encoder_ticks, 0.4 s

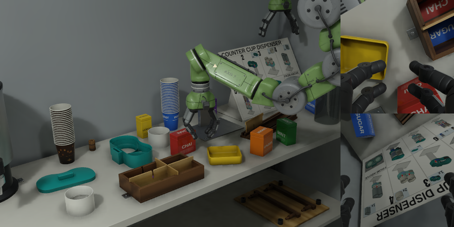R joints 7 46 54 13 62 -150 -7, 653 -266 323, 0 0 -100, 46 89 0, 126, tips 18 -74 147, 18 74 147, -18 74 147, -18 -74 147. L joints 25 -23 63 72 59 -147 -83, 413 355 106, 0 0 -100, 46 89 0, 31, tips 19 24 146, 18 -24 146, -18 -23 147, -18 24 146. Torso joints 700. Base. Camera -715 1246 718, 77 -53 -35, -58 -82 -4
2126,2576,2666,2195,2751,342,1963,126,18,-74,147,18,74,147,-18,74,147,-18,-74,147,2338,1784,2769,2869,2723,376,1101,31,19,24,146,18,-24,146,-18,-23,147,-18,24,146,700,0,0,2048

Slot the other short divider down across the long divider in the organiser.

2126,2578,2666,2193,2752,341,1964,126,18,-74,147,18,74,147,-18,74,147,-18,-74,147,2119,1768,2769,2877,2719,385,1097,32,19,24,146,18,-24,146,-18,-24,147,-18,25,146,699,0,0,2048
